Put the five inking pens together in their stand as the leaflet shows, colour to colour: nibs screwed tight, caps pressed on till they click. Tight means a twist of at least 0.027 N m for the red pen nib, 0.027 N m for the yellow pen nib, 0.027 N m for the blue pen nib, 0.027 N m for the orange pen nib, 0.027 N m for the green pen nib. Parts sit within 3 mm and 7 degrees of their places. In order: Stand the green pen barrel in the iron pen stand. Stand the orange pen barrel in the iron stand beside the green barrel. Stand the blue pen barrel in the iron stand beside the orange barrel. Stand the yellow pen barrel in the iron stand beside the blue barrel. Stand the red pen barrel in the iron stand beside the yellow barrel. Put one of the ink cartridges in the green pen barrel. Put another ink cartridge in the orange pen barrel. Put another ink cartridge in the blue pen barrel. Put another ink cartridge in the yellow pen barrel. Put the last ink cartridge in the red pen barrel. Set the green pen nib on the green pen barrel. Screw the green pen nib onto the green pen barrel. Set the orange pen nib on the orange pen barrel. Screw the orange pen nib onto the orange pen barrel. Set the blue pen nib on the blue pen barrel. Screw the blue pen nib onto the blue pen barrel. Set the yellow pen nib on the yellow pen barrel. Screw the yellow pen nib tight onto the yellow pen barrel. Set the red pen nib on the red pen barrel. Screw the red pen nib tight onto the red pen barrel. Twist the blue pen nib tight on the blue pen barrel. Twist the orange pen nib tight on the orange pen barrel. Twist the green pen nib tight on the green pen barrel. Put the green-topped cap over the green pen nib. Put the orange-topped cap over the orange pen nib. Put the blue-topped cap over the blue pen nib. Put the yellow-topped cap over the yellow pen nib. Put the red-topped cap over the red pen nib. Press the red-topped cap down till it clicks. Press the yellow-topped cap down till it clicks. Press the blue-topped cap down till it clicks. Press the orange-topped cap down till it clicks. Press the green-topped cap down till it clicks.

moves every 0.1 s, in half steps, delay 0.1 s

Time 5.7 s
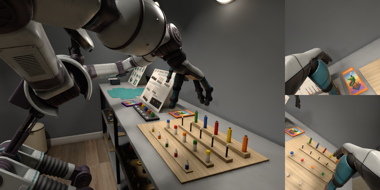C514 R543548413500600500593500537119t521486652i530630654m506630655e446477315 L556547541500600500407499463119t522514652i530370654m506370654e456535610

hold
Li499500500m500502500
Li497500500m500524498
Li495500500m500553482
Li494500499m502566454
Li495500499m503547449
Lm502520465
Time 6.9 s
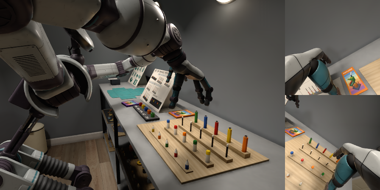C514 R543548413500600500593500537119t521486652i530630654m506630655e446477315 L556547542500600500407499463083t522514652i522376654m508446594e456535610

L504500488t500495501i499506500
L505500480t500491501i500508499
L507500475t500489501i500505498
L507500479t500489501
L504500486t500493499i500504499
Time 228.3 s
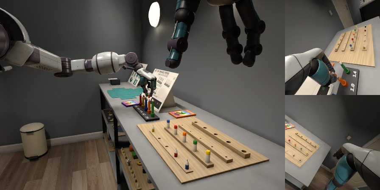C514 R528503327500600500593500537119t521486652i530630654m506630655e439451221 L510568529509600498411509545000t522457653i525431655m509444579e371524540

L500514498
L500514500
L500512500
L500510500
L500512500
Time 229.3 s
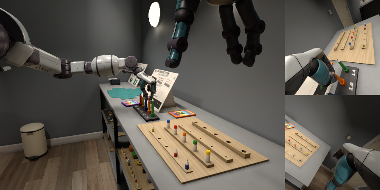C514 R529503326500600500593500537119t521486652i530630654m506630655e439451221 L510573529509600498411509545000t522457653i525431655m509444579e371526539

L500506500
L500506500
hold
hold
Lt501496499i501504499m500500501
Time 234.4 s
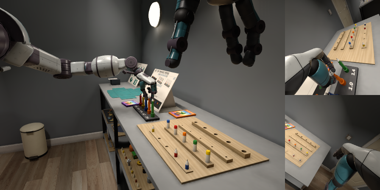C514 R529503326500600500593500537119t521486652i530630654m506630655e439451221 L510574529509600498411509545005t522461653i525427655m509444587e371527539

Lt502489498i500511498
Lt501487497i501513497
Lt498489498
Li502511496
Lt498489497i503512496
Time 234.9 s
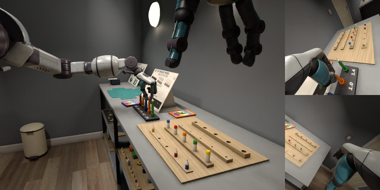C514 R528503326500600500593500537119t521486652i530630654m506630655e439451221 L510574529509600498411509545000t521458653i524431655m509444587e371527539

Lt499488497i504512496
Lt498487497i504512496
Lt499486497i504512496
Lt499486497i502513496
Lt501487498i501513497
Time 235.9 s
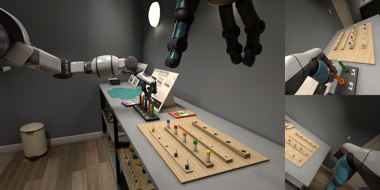C514 R529503326500600500593500537119t521486652i530630654m506630655e439451221 L510574529509600498411509545000t509454653i535439655m509444587e371527539

Lt508507500i495489501
Lt512507500i491488500
Lt511504500i491493499
Lt507498499i495500499
Lt503492498i499508498
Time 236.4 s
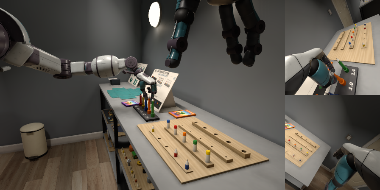C514 R529503326500600500593500537119t521486652i530630654m506630655e439451221 L510574529509600498411509545004t522460653i525428655m509444587e371527539

Lt502488497i501512497
Lt499488497i502512497
hold
Lt498489498
Lt499488498i503511497
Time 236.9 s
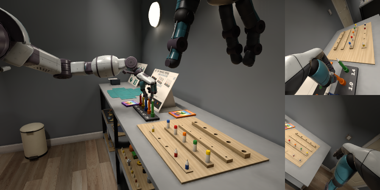C514 R529503326500600500593500537119t521486652i530630654m506630655e439451221 L510574529509600498411509545000t520458653i525431655m509444587e371527539

Lt499487497
Lt499487497i503512496
Lt500486497i503513496
Lt500486498
Li501513497
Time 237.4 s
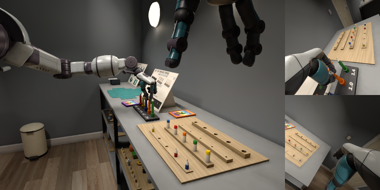C514 R528503326500600500593500537119t521486652i530630654m506630655e439451221 L510574529509600498411509545000t514455654i532434655m509444587e371527539

Lt497497500i502502500
Lt496500500i504500500
Lt496501499i504498499
Lt499503499i501496499
Lt505507500i496493500
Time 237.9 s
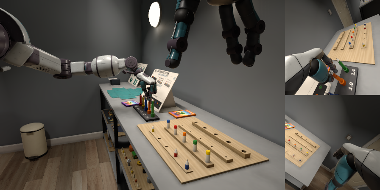C514 R529503327500600500593500537119t521486652i530630654m506630655e439451221 L510574529509600498411509545000t509454653i536434655m509444587e371527539

L500500500t511508500i491492500
Lt512506500i489495500
Lt509501500i493500500
Lt505494499i498506499
Lt502488498i501512498
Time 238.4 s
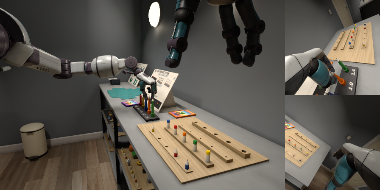C514 R529503326500600500593500537119t521486652i530630654m506630655e439451221 L510574529509600498411509545002t523459653i525429655m509444587e371527539

Lt501488498i501512498
Lt498489498i501512497
Lt498489497i502511496
Lt498488497i503511496
Li504511496
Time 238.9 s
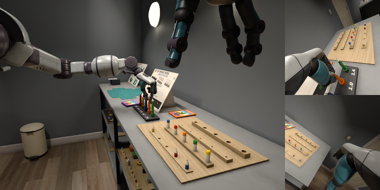C514 R528503326500600500593500537119t521486652i530630654m506630655e439451221 L510574529509600498411509545000t520457653i525431655m509444587e371527539

Lt499487497i504512496
Lt499486497i503512496
Li502513497
Lt501486498
Lt503487498i500512496
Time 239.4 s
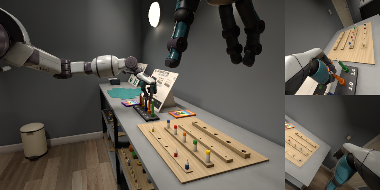C514 R528503326500600500593500537119t521486652i530630654m506630655e439451221 L510574529509600498411509545000t513454653i532435656m509444587e371527539

Lt497499500i504500499
Lt496501500i506498500
Lt497503500i503496500
Lt502506500i498494500
Lt508508500i492493500
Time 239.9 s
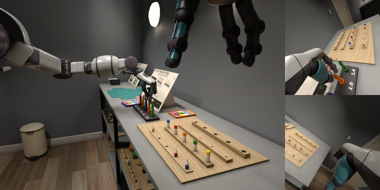C514 R529503327500600500593500537119t521486652i530630654m506630655e439451221 L510575529509600498411509545000t510455653i536433655m509444587e371527539

L500500500t512507500i489494500
Lt510503500i491497500
Lt507497499i496503499
Lt503490498i500510498
Lt502487497i502513497
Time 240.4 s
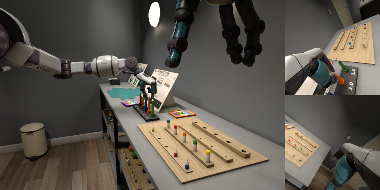C514 R529503327500600500593500537119t521486652i530630654m506630655e439451221 L510575529509600498411509545001t523459653i525430654m509444587e371527539

Lt499489497
Lt498489497i501511497
Li502511497
Lt499488497i503511496
Lt499487497i504512496
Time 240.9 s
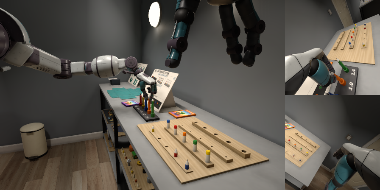C514 R529503326500600500593500537119t521486652i530630654m506630655e439451221 L510574529509600498411509545000t519458653i526432655m509444587e371527539

Lt499486498i503512497
Lt500486498i503512497
Lt501486498
Li500512496
Lt497497500i502501500
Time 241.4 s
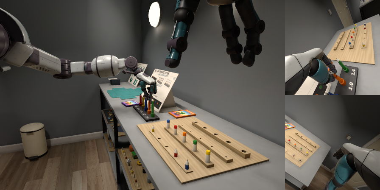C514 R528503326500600500593500537119t521486652i530630654m506630655e439451221 L510574529509600498411509545000t513453653i532435655m509444587e371527539

Lt496501500i505499500
Li505498500
Lt500504499i500496499
Lt506507500i494493500
L500500500t511508500i490493500
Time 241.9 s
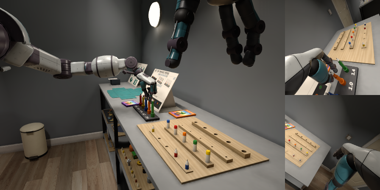C514 R529503327500600500593500537119t521486652i530630654m506630655e439451221 L510575529509600498411509545000t511456653i534431655m509444587e371527539

Lt512506500i490495500
Lt508500499i494501499
Lt504493499i498507499
Lt502487498i501512498
Lt499488498i502512498
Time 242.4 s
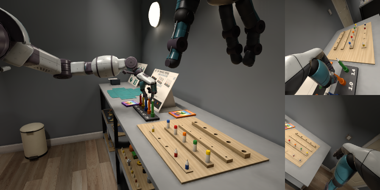C514 R529503326500600500593500537119t521486652i530630654m506630655e439451221 L510575529509600498411509545000t523458653i524430655m509444587e371527539

Li502512497
Lt498489497
Lt499488497i503511496
Lt499487497i503511496
Li504512496
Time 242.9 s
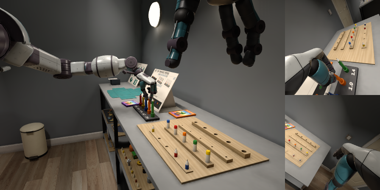C514 R529503326500600500593500537119t521486652i530630654m506630655e439451221 L510574529509600498411509545000t518457653i527432655m509444587e371527539

Lt500486497
Lt501486498i502512497
Li501512497
Lt497497500i502503500
Lt496500499i504500499
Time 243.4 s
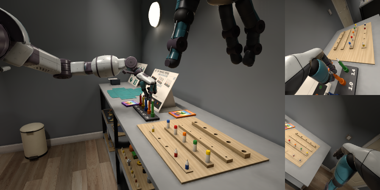C514 R528503326500600500593500537119t521486652i530630654m506630655e439451221 L510574529509600498411509545000t513453654i533435656m509444587e371527539

Lt495501499i504499499
Lt498503500i502496500
Lt503506500i498491500
Lt510507500i493488500
Lt513506500i490491499
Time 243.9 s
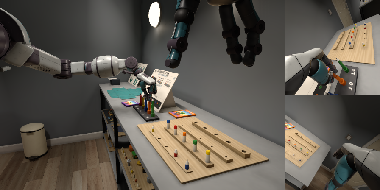C514 R529503326500600500593500537119t521486652i530630654m506630655e439451221 L510575529509600498411509545000t513458653i532431655m509444587e371527539

Lt510502500i492496500
Lt505496499i496504499
Lt502489498i500511498
Lt501487497i501513497
Lt499489497i502512497
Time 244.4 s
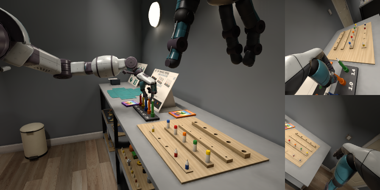C514 R529503326500600500593500537119t521486652i530630654m506630655e439451221 L510575529509600498411509545000t523458653i524430655m509444587e371527539

Lt498489498
Li503511496
Lt499488497i504511496
Lt500487497i504512497
Lt500486497i503512497
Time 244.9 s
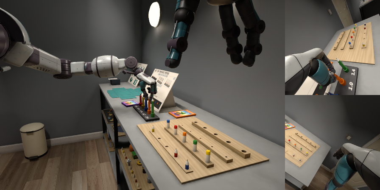C514 R529503326500600500593500537119t521486652i530630654m506630655e439451221 L510575529509600498411509545000t517457653i528432655m509444587e371527539

Li502512497
Lt501486498i501512496
Li500512496
Lt497498500i503501500
Lt495501500i504498500
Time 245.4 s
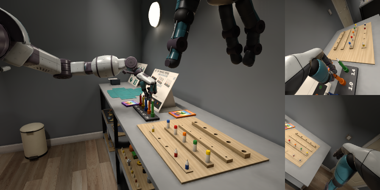C514 R528503326500600500593500537119t521486652i530630654m506630655e439451221 L510574529509600498411509545000t512452653i534436655m509444587e371527539

Lt496502500i503497500
Lt501505500i499495500
Lt508507500i494493500
L500500500t512508500i489493500
Lt511504500i490496500
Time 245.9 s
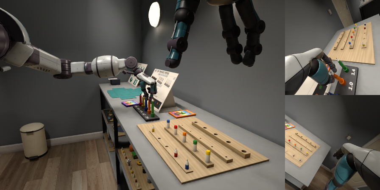C514 R529503326500600500593500537119t521486652i530630654m506630655e439451221 L510575529509600498411509545003t516460654i530428655m509444587e371527539

Lt507499499i495502499
Lt503491498i499509498
Lt502488497i502513497
Lt499488497i502512497
hold
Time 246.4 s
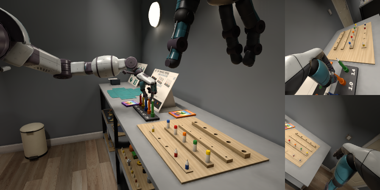C514 R529503326500600500593500537119t521486652i530630654m506630655e439451221 L510575529509600498411509545000t522458653i525431655m509444587e371527539

Lt498489498i502511497
Lt499488498i503511497
Lt499487497i503512496
Lt500487497i504512496
Lt500486497
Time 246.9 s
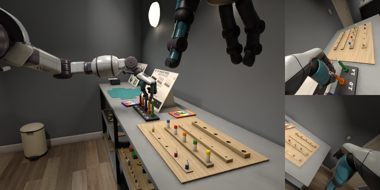C514 R528503326500600500593500537119t521486652i530630654m506630655e439451221 L510575529509600498411509545000t517456653i529432655m509444587e371527539

Lt501486498i502512497
Li500512497
Lt498497500i502503500
Lt496500499i504500499
Lt496501499i504498499
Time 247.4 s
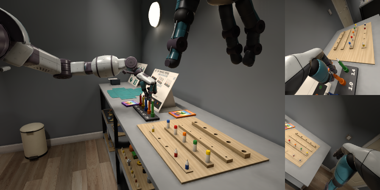C514 R528503326500600500593500537119t521486652i530630654m506630655e439451221 L510574529509600498411509545000t511453653i535436656m509444587e371527539

Lt499503500i501496500
Lt505506500i497490500
Lt511508500i492488500
Lt512506500i490491499
Lt508501500i493498500
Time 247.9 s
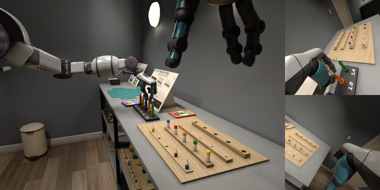C514 R529503326500600500593500537119t521486652i530630654m506630655e439451221 L510575529509600498411509545004t519461653i528427655m509444587e371527539

Lt504494499i497506499
Lt502488498i500512498
Lt502488497i502512497
Lt499489498i502512497
Lt498489497
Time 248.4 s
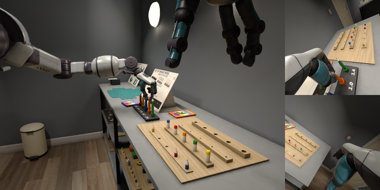C514 R529503326500600500593500537119t521486652i530630654m506630655e439451221 L510575529509600498411509545000t522458653i525431655m509444587e371527539

Lt498488497i502511496
L500502500i503512496
Lt500487497i504512496
Lt500486498i504512497
Li503512497
